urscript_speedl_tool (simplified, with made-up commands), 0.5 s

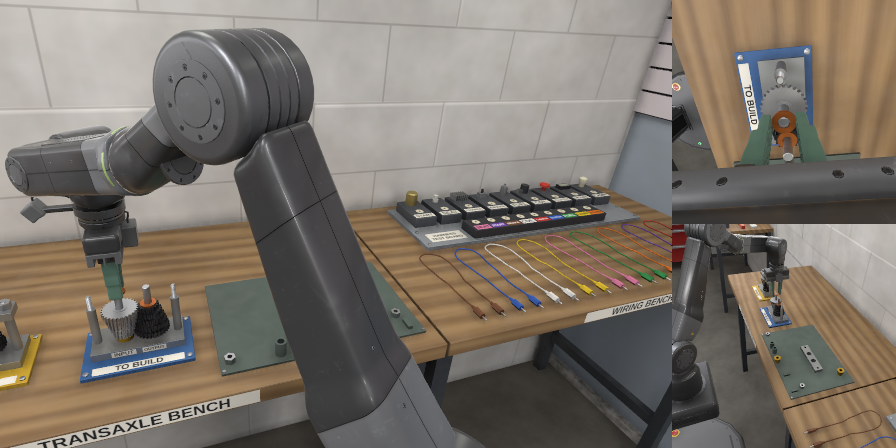R -334 441 609, 0 100 0, -35 0 94, 24. Base. Camera 564, 3 45 89, 100 -6 0

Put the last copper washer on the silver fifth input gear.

speedl(in_tool([0.000, 0.000, 0.055, 0.00, 0.00, 0.00]), a=5)
rq_move(255)
set_base([0.000, 0.000, 0.000])
